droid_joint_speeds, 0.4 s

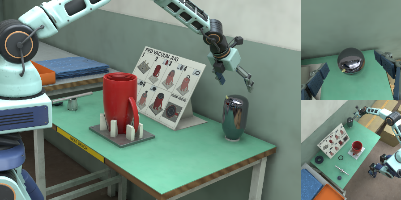R joints -1 57 -6 66 45 25 123, 832 36 954, 61 21 -76, 34 -94 1, 114. Torso joints 387. Base. Camera -155 -1174 1391, 44 84 -32, 89 -45 5

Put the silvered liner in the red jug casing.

[-0.03, 0.18, 0.01, -0.14, 0.02, -0.06, 0.01, 0.17, 0.000, 0.000, 0.000, 0.000]
